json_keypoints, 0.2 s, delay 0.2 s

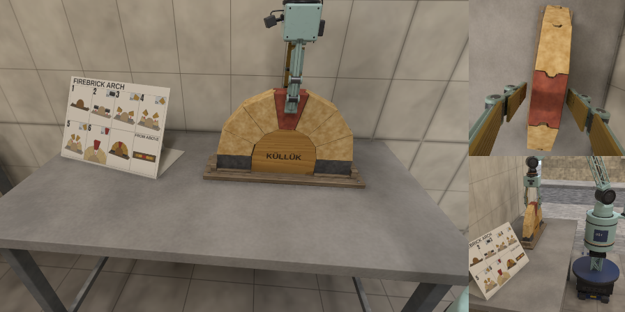R 338 -578 264, 0 0 -100, 1 -100 0, 84. Camera 432 148 514, 8 -84 -53, -100 -9 0
{"arm": {"points": [338.1, -577.6, 383.7, 337.4, -525.5, 263.6, 338.0, -630.0, 263.8]}}

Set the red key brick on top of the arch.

{"arm": {"points": [338.3, -577.9, 430.5, 337.5, -525.9, 310.5, 338.3, -630.3, 310.6]}}
